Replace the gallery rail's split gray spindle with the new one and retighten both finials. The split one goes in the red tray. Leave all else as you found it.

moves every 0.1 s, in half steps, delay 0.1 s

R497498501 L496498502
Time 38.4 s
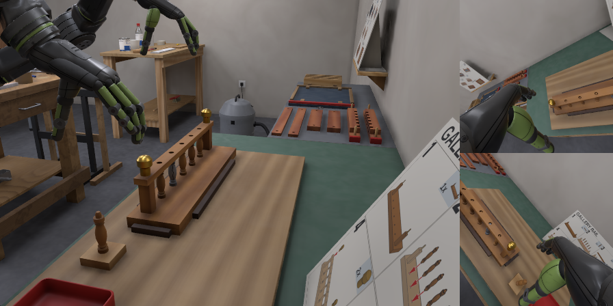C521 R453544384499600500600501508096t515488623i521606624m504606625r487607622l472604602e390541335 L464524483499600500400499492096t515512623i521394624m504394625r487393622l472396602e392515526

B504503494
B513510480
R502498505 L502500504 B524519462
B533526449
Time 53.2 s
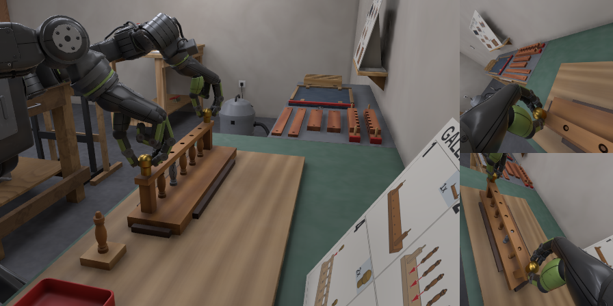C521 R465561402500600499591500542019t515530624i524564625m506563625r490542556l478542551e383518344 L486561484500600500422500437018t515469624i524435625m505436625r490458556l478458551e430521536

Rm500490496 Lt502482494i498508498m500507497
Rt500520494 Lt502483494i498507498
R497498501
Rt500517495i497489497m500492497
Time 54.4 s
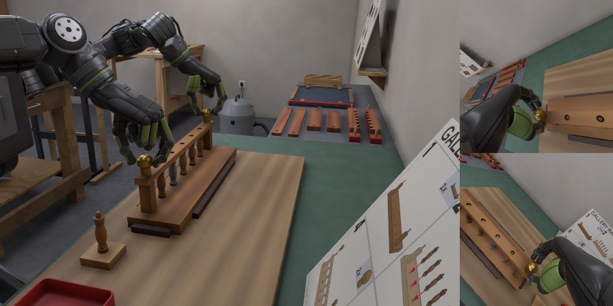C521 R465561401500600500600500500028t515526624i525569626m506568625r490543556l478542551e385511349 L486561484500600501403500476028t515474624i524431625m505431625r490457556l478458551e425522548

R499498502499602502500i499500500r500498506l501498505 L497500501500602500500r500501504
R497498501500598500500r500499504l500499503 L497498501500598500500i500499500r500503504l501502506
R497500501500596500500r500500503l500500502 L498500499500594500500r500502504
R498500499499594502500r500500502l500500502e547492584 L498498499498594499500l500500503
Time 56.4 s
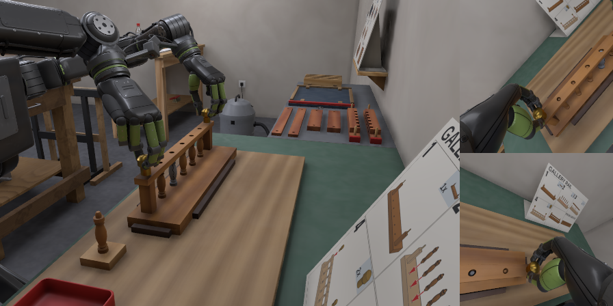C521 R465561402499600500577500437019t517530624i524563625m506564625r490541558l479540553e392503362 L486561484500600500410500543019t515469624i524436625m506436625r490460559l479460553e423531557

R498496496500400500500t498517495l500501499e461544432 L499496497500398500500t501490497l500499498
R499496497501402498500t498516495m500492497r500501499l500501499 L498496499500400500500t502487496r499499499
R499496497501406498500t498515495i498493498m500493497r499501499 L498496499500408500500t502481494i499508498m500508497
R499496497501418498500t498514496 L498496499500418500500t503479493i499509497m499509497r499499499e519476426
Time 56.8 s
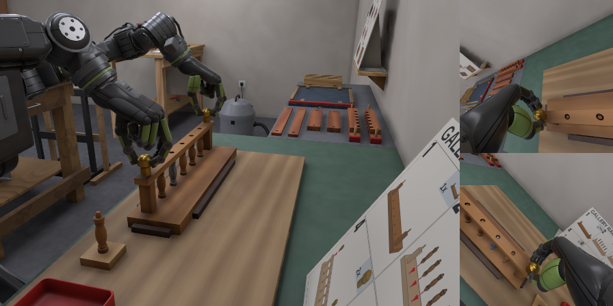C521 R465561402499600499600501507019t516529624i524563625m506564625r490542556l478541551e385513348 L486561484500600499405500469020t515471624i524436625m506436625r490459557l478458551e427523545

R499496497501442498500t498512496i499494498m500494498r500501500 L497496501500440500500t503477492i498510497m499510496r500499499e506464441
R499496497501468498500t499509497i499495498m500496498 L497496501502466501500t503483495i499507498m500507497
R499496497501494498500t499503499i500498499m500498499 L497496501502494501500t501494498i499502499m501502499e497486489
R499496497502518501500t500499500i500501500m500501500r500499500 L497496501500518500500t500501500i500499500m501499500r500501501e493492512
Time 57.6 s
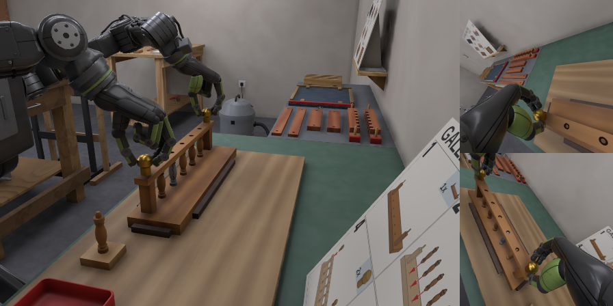C521 R465561401500600500598500520026t516527624i524567625m506567625r490542556l478542551e384515346 L486561484500600500409500458026t515474624i524433625m507433625r490459557l478458551e427518541

R499498502500600500500t500499500i500502500r500500503l500499504 L499500502500600500500i500499500r500502503l500501504
R499498502500602500500t499499500r500499503l500499503 L497500501500602500500i500499500m500499500r500501506l500501503
R499500502499600502500r500499507l501498506 L497500501500600500500r500501504l501502505
R500500500499596502500l501499503e549474588 L499498502500596500500r500500503l500500503
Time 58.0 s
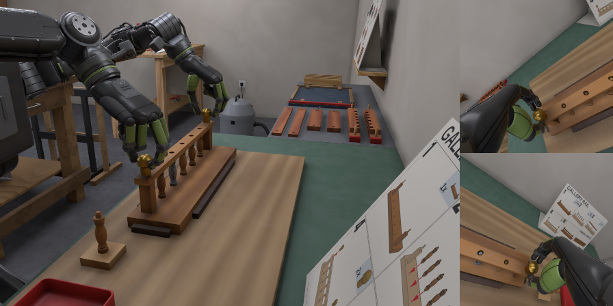C521 R465561402501600500585500448030t516525624i524569625m506569625r490541558l478541553e390505358 L486561484500600501405500530029t515476624i524431625m507431625r490460560l478459554e422525555

R500500500499594502500l500500503 L499498502500594500500r500500502l500500503
R497498501500594500500r500500502l500500502 L498498499499594502500r500500502l500500502
R496500500502594501500t500504500i500496500m501496500r500500503l500499503 L498500496499592502500t500496500i500504500m500504500r500500503l501501503
R497500498502590501500l501499502 L498500496500590500500r500500503
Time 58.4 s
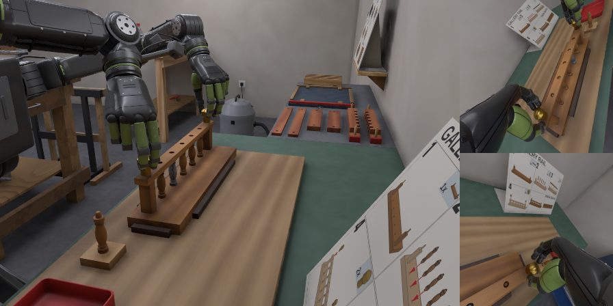C521 R465560402501600500529499404030t515524624i524570625m506569625r490541564l478540557e400502376 L486561484500600501449499586030t515476624i524430625m507430625r490460563l478460557e424533556

R498500499499580502500i500496500m500495500 L497498498500580500500i500504500m500504500
R498500499499554502500t500499500i499500500m499500500 L497498498500556500500t500497500i500504500m500504500
R497500498500528500500t501515496i499494498m499494497r500500499l500500499 L497498498501530498500t502482495i499509498m499508497r500500499l500500499
R494498499501502498500t503532487i498485495m499485493r500500497l500500498 L496496500501504498500t504464484i497517493m499516492r500500497l500500497
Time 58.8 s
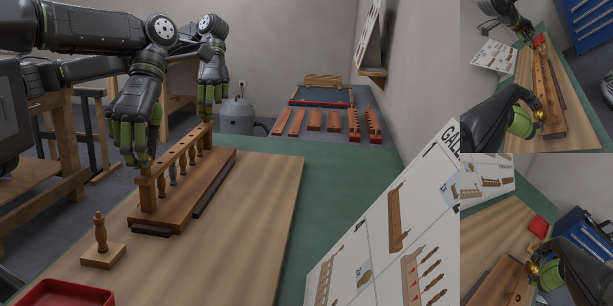C521 R465561402500600499476499403024t515527624i524566625m506566625r490541566l479539559e408506387 L486561484499600500500500600023t515472624i524434625m507434625r490460566l479461560e430536545

R496498500500478500500t504535485i498484494m500484492l501500497 L496496500500478500500t506456476i497522491m499520490l501500497
R497496498500450500500t504535484i498484494m500483492r500500497e480480475 L497496498500448500500t505462480i497519492m499517491r500500497
R498496496500424500500t504537481i497482493m500482491r500500497l501501497 L497496498500424500500t505463482i497520493m499518492r500500497l501499497
R496496495500410500500t503535483i497483494m499482492 L497494498500412500500t505467485i496518494m499516493
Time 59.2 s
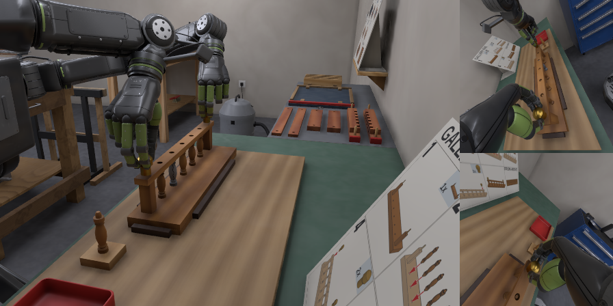C521 R465561402500600500487499401018t516531623i524563624m506564624r490540563l479539557e406504384 L486561484500600500488500599017t514469623i525436625m507436624r490460563l479461557e428536549

R498496496500404500500t503534484i497485494m499483492r500500497l500500498 L498494496498406499500t505473489i497514495m500513495r500500497
R498496496500404500500t502532485m499484493r500500497l500500498 L498496496499404497500t504480493i497511497m500510497r500500497l500500498
R498496496500406500500t501528488i498487495m500487494l500500498e454508423 L498496496500404500500t503486496i498508498m500507498l500500498e489464503
R498496496501402498500t500525490i499489496m501488495r500501497l500501498 L499496497499404502500t503490497i498506498m500505498r500499497l500500498
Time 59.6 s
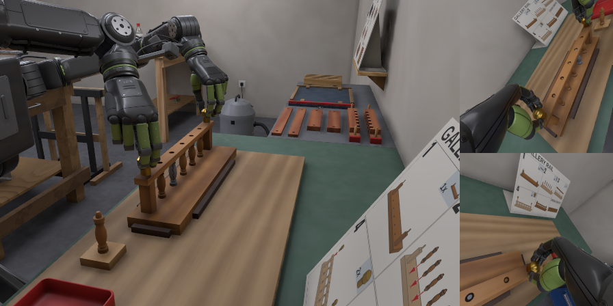C521 R465561402499600499554500416018t517531623i523563624m505564624r490540560l479539554e397502369 L486561484500600500427500568018t514469623i524436625m506436625r490460560l479460554e422533558

R498496496501398498500t500523492i499490497m501489496 L499496497500400500500t502492498i499505499m500504499l500499498
R500496496500398500500t499521492m501490496l500501499 L499496497500398500500t502493498i499504499m500503499e518462448
R499496497500400500500t499520493i498491497m500490496r499501499l500501499e464544438 L499496497500400500500t502488497i499506498m500504498r499499499
R499496497501404498500t499519494i498492498m500491497 L498496499500402500500t503483495i498509497m500507497r499498499
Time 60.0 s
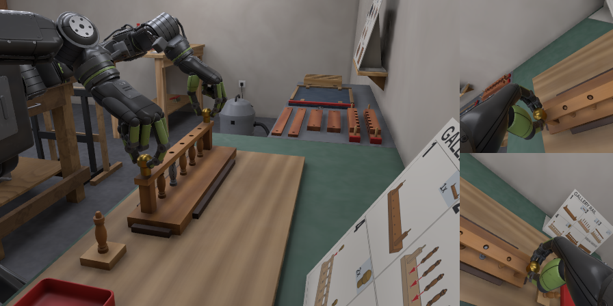C521 R465561402499600499597501476018t517530624i524563624m506564624r491541557l479540552e387509353 L486561484500600500400500501020t514471624i524436625m506436625r490459557l479459552e424524551

R499496497501410498500t499521492i498491497m500490496r499501499l500501499 L498496499500408500500t503480494i498510497m500508497
R499496497501424498500t500524491i498490497m500489495r500501499 L498496499500424500500t504478493i498510497m500508497
R501496498501448498500t499523491 L498496499500448500500l500499499e511486449
R501496498501470498500 L497496501500470500500t504479493
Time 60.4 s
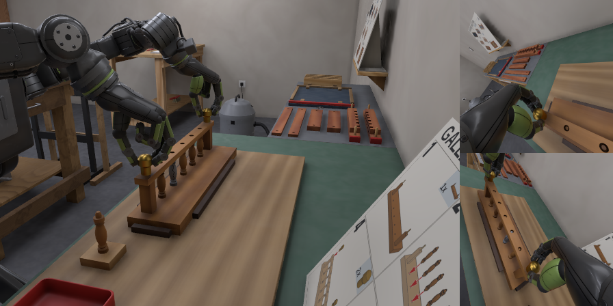C521 R465561402500600499591501541019t516531623i523564624m506564625r490542556l478542551e384518344 L486561484501600500421500439019t514470624i524436625m506437625r490458556l478459551e429520536

Lt504481494
Rt499523491i499489496
Rm499488495 L497498501501500503500t504482494m500507497
Li499510497
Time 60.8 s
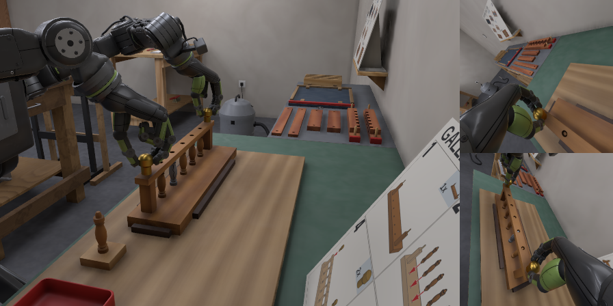C521 R465561402500600500585500553019t516531623i523564624m506564625r490543556l478542551e384521344 L486561484501600500430500429019t514470624i524436625m506436625r490457556l478458551e429519533

R498496499 Lt503483494
Lt503483495
hold
L499496502
Lt503484495i498509497m500506498
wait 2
R500496500500510500500t499515495i499493498m500492497 L499496502500510500500t502490498i499505499m500504499e495494509
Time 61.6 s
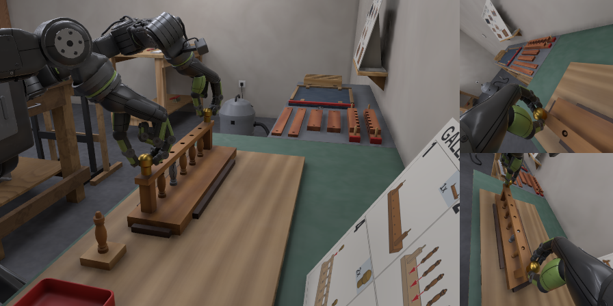C521 R465561402500600500585500553018t516531623i524564624m505564625r490543556l478542551e384521343 L486561484500600500430500429019t515470624i524436625m506436625r490457556l478458551e430519532

R500496500500524500500t500503500i500499500m500499500 L499496502500524500500t500498500i500501500m500501500
R500496500500548500500t500498500i500502500m500502500 L499496502498548499500t500502500i500498500m500498500
R498496499500572500500t501496500i500504500m500504500 L499498502498572499500t499503500i500496500m500496500
R499498502500588500500e510450535 L499498502500586500500t500503500i500496500m500496500e477518572
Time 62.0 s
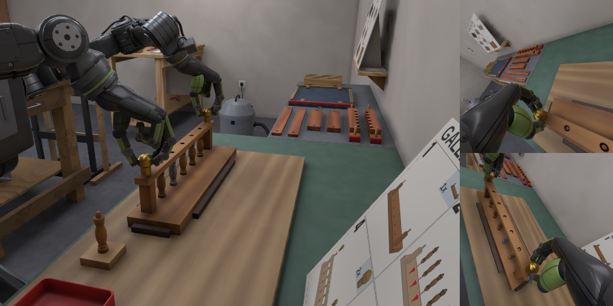C521 R465561401500600500596500528022t516528624i524565625m505566625r490543556l478542551e384518344 L486561484500600500413500450023t515473625i524435625m506435625r490457556l478458551e428518538

R499498502500596500500m500502500 L498498503500594500500m500497500
R498498503500598500500i500499500 L496500502500598500500
R500498504500600500500e542452577 L497500501500600500500t500501500i500499500m500499500r500501502l500501502
R499498502500600500500 L499500502500600500500m500499500r500501504l500501503
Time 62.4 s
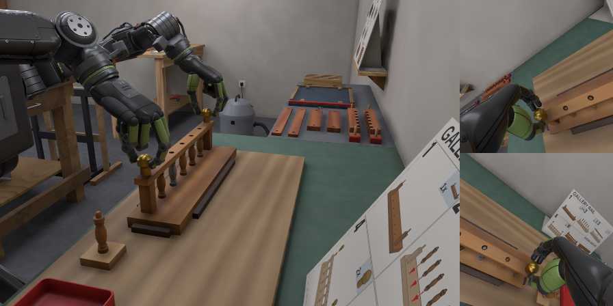C521 R465561402500600500591500458027t516526623i524567624m505569625r490543556l478542551e388507354 L486561484499600501402499519028t515475625i524431625m506432625r490458556l478458551e423524553

R498498499500596500500 L499498502498596499500t500501500r501503505l501502506
R498500499501594503500t500501500 L498498499498594499500m500499500r500501506l501501503
R497500501501596503500 L499498497500596500500r500500504
R497500501501596503500t499498501i499498501m501496501r500498510l501497509 L498500496500596500500t500494500i499505500m500504500r500500505l500501504
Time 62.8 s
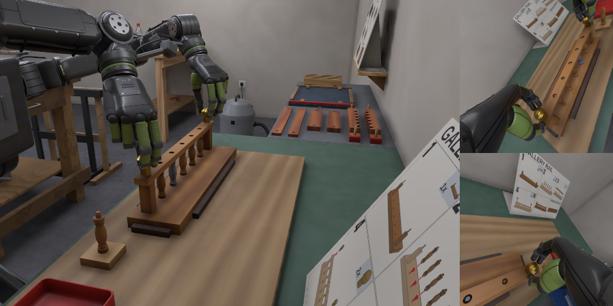C521 R465560401501600500539500408027t516525624i524566624m505568625r490543556l478542551e397502371 L486561485500600500440500580030t515476625i524430625m506431625r490460562l479460556e423532557

R497502501502590501500 L497500498500590500500
R497502501500578500500i499497501m501496501e534518558 L497498498500578500500i500506500m500504500
R496500500499554502500t501510498i499497499m500497498l500500502 L497498498500554500500t500498499i500502499m500500499
R496498500500526500500t502527492i499490496m499489495r500500498l500501498 L496498500501526498500t501483494i499508497m500506497r500499498l501500499
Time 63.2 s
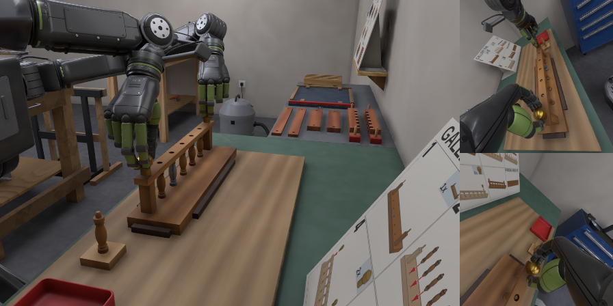C521 R465561402500600499477499403026t515523625i523564626m506565626r490540566l479539559e406505385 L486561484499600499499501600022t515472625i524434626m506434625r490460566l478461559e429536547

R496498500502500501500t505540483i498483493m499482491r500500497l501500497 L496498500501500498500t503471488i498514495m500512495r500500497l501500497
R496496500500474500500t505539481i498482492m499481490l501500497 L497496498500476500500t504467485i497517494m500515494
R497496498500446500500t504538482i497481493m499480491r500500497l501500497 L497496498500446500500t504470488m499513495r500500497l501500497
R497496498500424500500t503535483m499481491r500500497 L497496498501424498500t503476491i498513496m499511496r500500497l501499498
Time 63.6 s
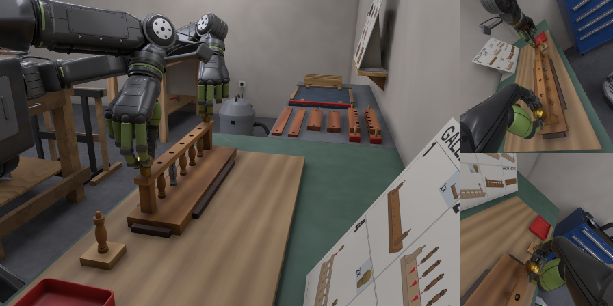C521 R465561402500600499484499401017t516531623i524562624m506564625r490540563l479539557e406505386 L486561485499600500491500600018t515468623i524435625m507436624r490460563l479461557e429537547

R498496496500412500500t503532486i497484494m500483492l500500498 L498496499501412498500t503478492m499509497r500500497l501499498
R498496496500404500500t501526490i498487496m502487495r500500497l500500498 L498496499500406500500t503477491m500509496r500500497l500500498
R498496496500402500500t500519493i498491497m502491496l500500498e452498422 L499496497497402501500r500500497l500500498e481468517
R498496496501402498500t499514496i498494498m501494498r500501497l500501498 L499496497498402499500t503478491i497512496l500500498
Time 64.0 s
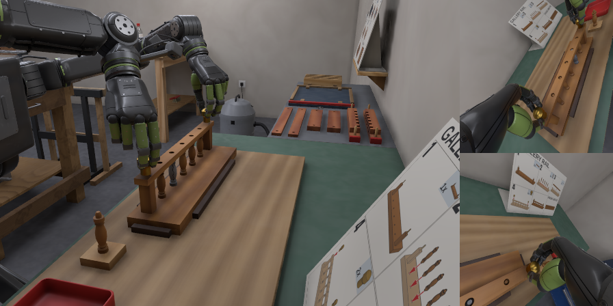C521 R465561402499600499550500413018t516530624i524562625m506564625r490540559l479539554e399502373 L486561485500600501431499572018t515469624i525435625m505436624r491460560l479460554e423534557

R498496496501400498500t498508498i498496499m500496498l500501498 L499496497500400500500t503479492m500508497r500499498l500499498
R499496497500396500500t498507498i499496499 L499496497500396500500
R499496497500396500500t498509498i499495499m500495498r499501499l500501499e459544426 L501494498498396499500e521462443
R499496497501400498500t499513496i499493498m500493497 L501494498498398499500t503477491r499499499l500499499
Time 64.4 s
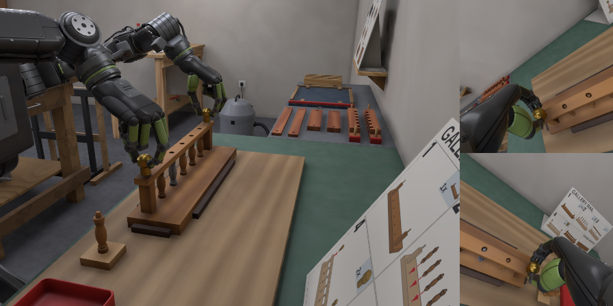C521 R465561402499600499596501472020t516529624i524563625m506564625r490541557l479540552e389507355 L486561484500600500400500504018t515469624i524435625m505436624r491459558l479459552e424527554

R497496498501406498500t499519494i498490497m500491496r500501499 L500496500500404500500
R499498497501412498500t500519494m500490496r500501499l500501500 L499496502502412501500e524480422
R499496497501430498500i498489496 L501496503502430501500r500499499e514478434
R499496497501456498500t500518494 L501496503500456500500t503477492e504476456
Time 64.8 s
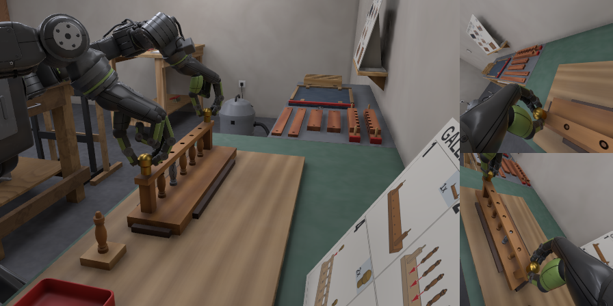C521 R465561402500600500592500539019t516530624i524563625m506564625r490542556l478541551e384517345 L486561484500600500420500440018t515469624i524435625m505436624r490459557l478458551e429521539

R498498499500484500500t500508498i499495499m500495499 Lt501489497i499506499m500504499
R498498499500508500500t500499500i499500500m500500499l500499500 L498496503500506500500t501500500i500499500m500499500r500501500
R498498499500536500500t500497500i500502500m500502500 L498496503502536501500t500502500i500497500m500498500
R500498500502564501500t500495500i500504500m500504500 L498498503501564503500t500503500i500496500m500496500e483504555
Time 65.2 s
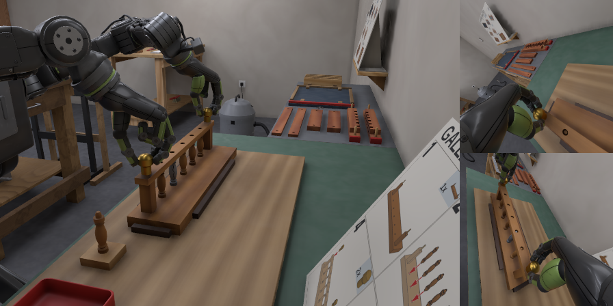C521 R465561402500600500589500545021t516529624i524565625m506566625r490543556l478541551e384520344 L486561484501600500424501435021t515471624i524435625m505436624r490458557l478458551e429518534

R499498502502584501500m500504500 L498498503501582503500i500497500
R498498503500592500500t500498500 L498498503499592502500i500499500
R500498504500596500500t500499500i500502500r500499504l500500502e531446559 L498500503500598500500m500500499
R500498504499600502500l501499503 L498502503500602500500m500501500
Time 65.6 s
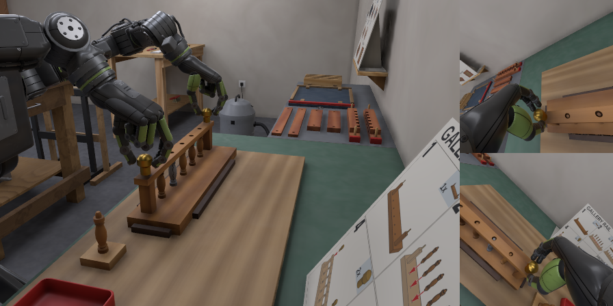C521 R465561401500600500599500483029t516525624i524568625m506569625r490542556l478541551e385511349 L486561484500600500400500493027t515474624i524432625m505432624r490459557l478458551e425521548

R499498502499602502500t499499500r500497504l501498504 L497500501499602502500
R497500501500598500500r500499505l501499505 L497500501499598502500t500502500m500499501r500500502l500501501e491532527
R497500501500594500500r500500504 L498498499500594500500i500499500r500500503l501502503
R497500501499596502500r500500504l501500503 L498496499498594499500m501498501r500501503l500502505
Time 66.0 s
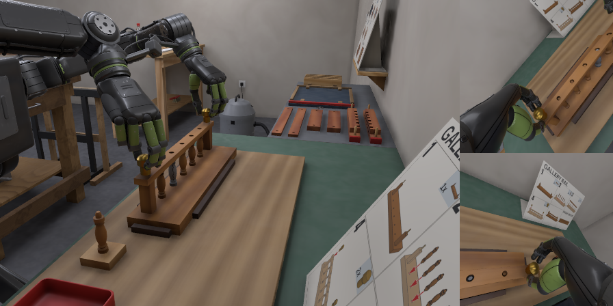C521 R465560402501600500561500420030t515524624i524569625m506569625r490540562l478539556e394503365 L486561485500600501422499563027t515474624i524432625m505433624r490459557l478459552e422528557

R498500499501596503500t500502500i499496500m500497500r500500503l501500503e548502582 L499498497499596502500t500497500i500502500m501502501r500501508l500501507e529546468
R497500501501592503500t500504500i499495500m500496500 L498500499500592500500i500504501m501503501
R497498501500586500500i500495500m500496500l500500501 L497500498500586500500t500496500i500504500m500505500
R496500500500564500500t500503500i500497500m500496500 L497498498500564500500t500496500i500504500m500503500
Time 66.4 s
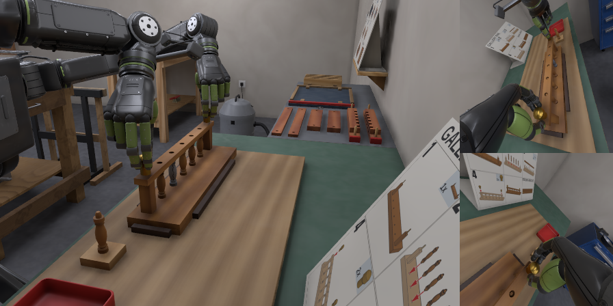C521 R465560402500600500494500400024t515526624i523566625m506567625r490540566l479539560e404503381 L486561485500600500481500598024t515473624i524433626m506434626r490460565l478461559e427536552

R497498498500536500500t500503500m500501500 L495498497500538500500t501492498i499504498m500504498r500499500l501500500
R496498500500508500500t501513497i499493498m500494498r500500499l500500499 L494496499500510500500t502478492i498511496m500510495r500500497l501500498
R496498500500486500500t503531488i498485494m499485493r500500497l500500497 L496496500500488500500t504465485i497517494m499516492
R497498498500458500500t505539480i497479491m499479490l501500497 L496496500501458498500t505466484i498518494m499517492r500500497l501500497
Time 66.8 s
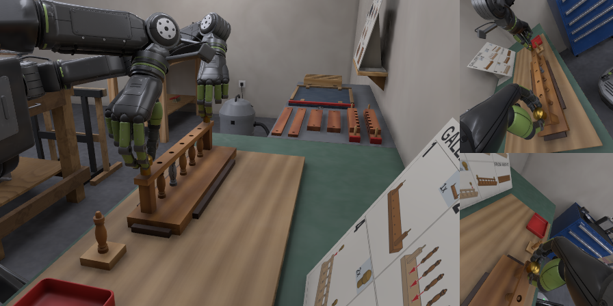C521 R465561402500600500473500404020t515529624i524563625m506566625r490540565l479539559e407506387 L486561484500600500503500600019t515469623i523435625m506436625r490460565l479461558e430537545

R497496498500432500500t503531487i497484494m499484493r500500497 L497496498501430498500t505465483i498519493m499519491r500500497e472490553
R497496498500414500500t502524491i498488496m500488495r500500497l501501497 L498496499500414500500t505467485m500517492r500500497l500500498
R498496496500406500500 L498494499500408500500t504470487i497517494m501515493r500500497l500500498
R498496496500404500500t501523491r500500497e454492428 L498494496498404499500t504474490i497515496m501513495r500500497l500500498
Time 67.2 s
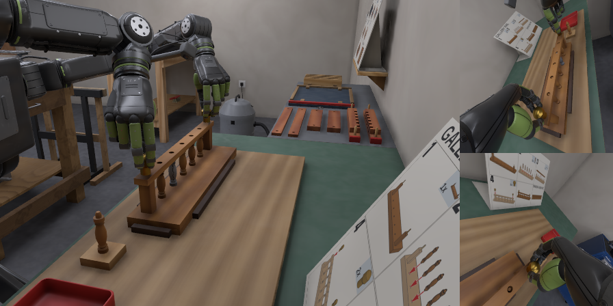C521 R465561402500600500526500403018t516530624i524562625m506565625r490540561l479540555e402503378 L486561485499600500451499587017t515468623i525435625m505437624r490460561l479460555e425535554

R498496496500402500500t500520492i498490496m499490496r500501497l500500498 L498496496498402499500t503478492i497512497m500511496l500499498
R498496496501400498500t500516495i498492498m499492497l500500498 L498496496498402499500t502484495i497509498m500508497r500499497l500499498
R498496496501396498500t500514496i498493498m499493498r500501497l500500498 L499496497500398500500t501489497i497507498m500506498l500499498
R498496496500396500500t500516495i498492498m500492497l500501498 L499496497500396500500t501492498i498505499m500504499l500499498e519458446
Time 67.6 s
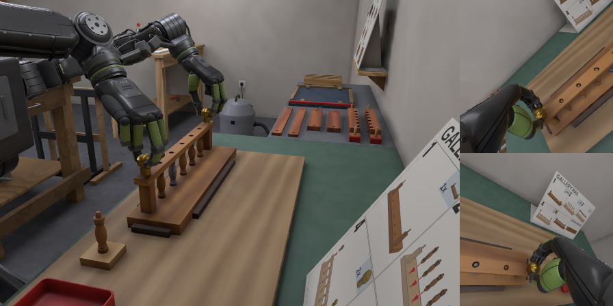C521 R465561402499600500585500447019t516530624i524563625m506565625r490541558l479540553e392504361 L486561485500600500405500531018t515470624i524435625m506437625r491460558l479460553e422529557

R498496496500398500500t499516495r500501498 L499496497500398500500t501493498i499504499m500503499r499499499
R499496497501402498500e472548447 L501496498500402500500t502491498l500499499
R500496496501410498500 L501496498500408500500t503488497i499505499r499498499
R500496496501422498500t499517494i499491497r499501499l500501500 L498496499500420500500t504486496i499505498m500504498e521482427
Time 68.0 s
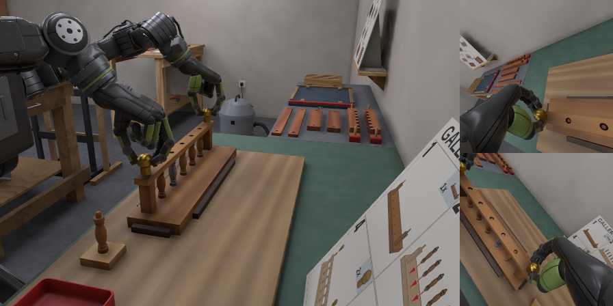C521 R465561402499600499598501520019t516530624i523563625m506565625r490542556l478541551e384514347 L486561484500600499409500458020t513472624i524436625m506437625r490459557l478458551e427522544

R499496497501446498500t499518494m500491496 L498498499502446501500t504485496i499506498m500505498e508478445
R499496497501470498500i499490496 L497498501502470501500e501478466
Rt499520493i498489496m500490496r500501500 Lt504482495i499508498m500507498
L499498502499496502500t505479493i499509497m499508497
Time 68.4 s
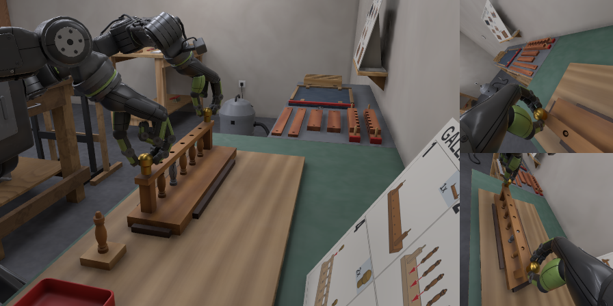C521 R465561402500600499585500552019t516530623i524563625m506565625r490543556l478542551e384520344 L486561484501600500429501429019t514471624i524435625m506437625r490457556l478458551e429518533

Rt499522492i498488496m500488495
Ri498488496 Lt504481494m500507497
R499496497502502501500t500515495i499492498m500492497 L499498502500504500500t503488497i499505499m500504499
R498496499502512501500t500503499i499498499m499498499 L500496500500512500500t501497500i500501500m500501500
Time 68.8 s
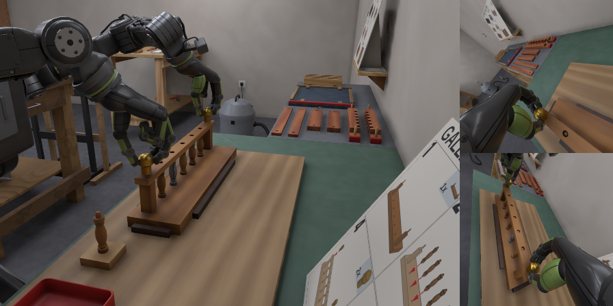C521 R465561402500600500585500552018t515530623i524563625m507565625r490543556l478542551e384520344 L486561484500600500430500429019t514471624i524436625m506438625r490457556l478458551e429517533

R498496499500528500500t500498500i500502500m499501500 L500496500500528500500t500502500i500498500m500498500
R498496499500552500500t501496500i499504500m500503500 L499498502500554500500t500503500i500497500m500496500
R500496500500574500500m500503500 L497498501500578500500t500504500i500496500m500495500e480510567
R498498503500588500500t500498500 L496498502500592500500i500497500m500497500
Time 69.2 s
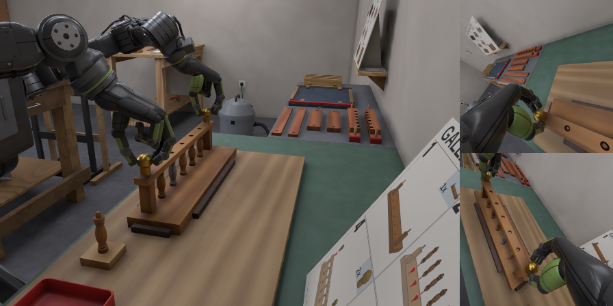C521 R465560401500600500597500525025t516527624i524566625m506567625r490543556l478542551e383517344 L486561484500600500412500453025t514474624i524433625m506435625r490457556l478458551e428518538

R498498503500594500500 L498498503500598500500m500497500r500500501l500500501
R501498503500596500500i500502500r500499502l500499501e534450565 L498500503500600500500m500498500r500500503l501502503
R499498502499596502500t500499500r500498503l500498503 L497500501499600502500r500501503l500501503
R497498501499594502500i500502500r500499503l500499502 L499498502499598502500t501500500i500499500m500499500r500502507l501502505
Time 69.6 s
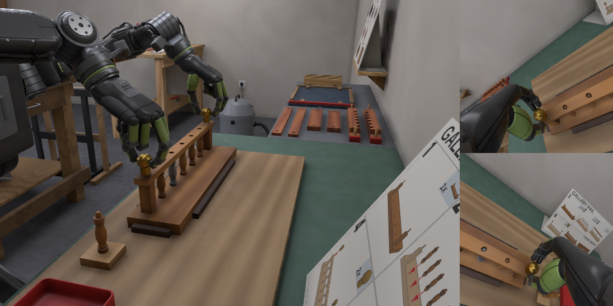C521 R465560401500600500590500456028t516525624i524568625m506569625r490543557l478542552e388507354 L486561484500600500403500525030t514476624i524431625m506431625r490458558l478459553e423524554

R498500499500594500500l501498503 L500498500500596500500l500501503e498530515
R500502500500592500500t499499501m500501500r500500502l501498503 L498500499500596500500r500500504l500500502
R497500501501592503500l501498503 L498498499500596500500r500500502l500500502e526540474
R497500501501590503500t500503500i500496500m500495500r500498506l501500505 L498498499500594500500t500495500i500504500m500505500r500500502l501501503
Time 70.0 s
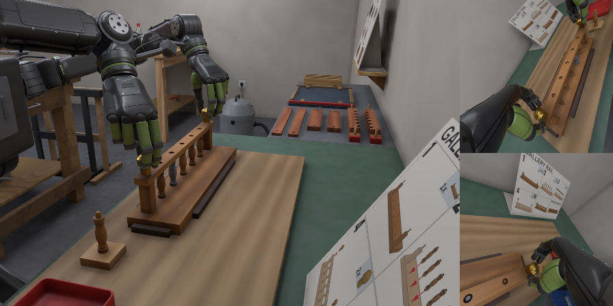C521 R465560402501600500540500408030t515524624i524569625m506570625r490542560l478539555e397502371 L486561484500600501445499583031t515476624i524430625m506431625r490459564l478460556e423531557

R497500501500586500500t500505500m500495500 L497500498500590500500l501501503
R496500500500576500500t500505500i500496500m500495500 L497498498500580500500t500495500i500504500
R497498498502552501500t500504500i500497500m500497500 L495498497500554500500i499500500m500501500
R497498498502524501500t501512497i499495499m500494498l500500499 L495496497500526500500t501487496i499506498m500506497r500500499l500500499
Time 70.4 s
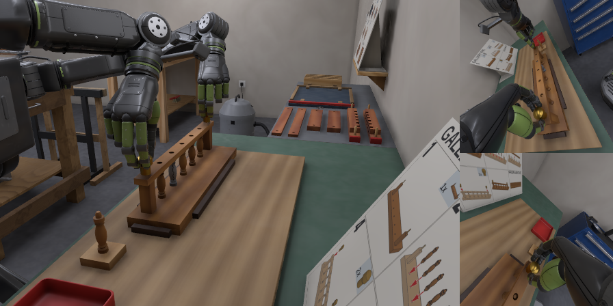C521 R465560402500600500485500401023t515527624i524566625m506566625r490540565l479539560e406505384 L486561485500600500499500600023t515472624i524433625m506434626r490460566l479461559e430536546

R496498500500500500500t504530488i498487495m499485493r500501498l500500497e501498507 L496496500500500500500t503472489i498513496m500512494r500500497l501500497
R496498500500476500500t505540480i497482493m499480490r500500497e491488495 L496498500500476500500t503471488i498514496m500514494
R497498498500448500500t504531487i498486495m499484493l501500497 L497496498501446498500t503475491m500513495r500500497l501499497
R497496498500426500500t501524492i499488497m500487495r500500497l501501497 L497496498501422498500t503474490i498514496m500514495r500500497l501499497
